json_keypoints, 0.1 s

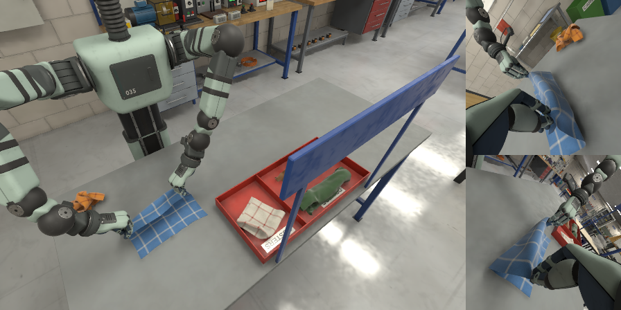R 457 -243 101, 0 0 -100, 5 100 0, 0, tips 14 30 106, 18 42 105, 4 41 107, -11 38 102. L 415 -33 95, 0 0 -100, -22 98 0, 0, tips 12 -38 104, 20 -46 107, 4 -33 103, -10 -38 102. Base. Camera 922 -155 770, -58 39 -72, 57 82 -1
{"right": {"points": [457.9, -242.4, 220.9, 456.9, -252.8, 101.0, 457.9, -232.9, 100.9], "thumb": [13.5, 30.2, 106.0], "index": [17.6, 41.7, 105.4], "middle": [4.4, 41.5, 106.9], "ring": [-10.8, 37.7, 101.9]}, "left": {"points": [415.1, -32.6, 214.9, 412.5, -23.4, 94.8, 416.9, -42.9, 94.9], "thumb": [12.2, -37.6, 104.3], "index": [19.7, -46.1, 106.7], "middle": [3.7, -33.4, 102.8], "ring": [-10.4, -37.9, 102.5]}, "base": [0.0, 0.0, 0.000]}

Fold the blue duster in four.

{"right": {"points": [466.8, -240.1, 215.0, 465.7, -250.5, 95.0, 466.6, -230.5, 95.0], "thumb": [16.8, 64.7, 89.2], "index": [15.5, 22.4, 95.6], "middle": [4.4, 29.0, 99.7]}, "left": {"points": [421.6, -30.7, 209.2, 419.1, -21.5, 89.2, 423.5, -41.0, 89.2], "thumb": [16.7, -65.2, 88.9], "index": [15.3, -24.3, 96.4], "middle": [4.0, -29.8, 100.3], "ring": [-10.4, -37.8, 102.5]}, "base": [0.0, -0.1, 0.000]}
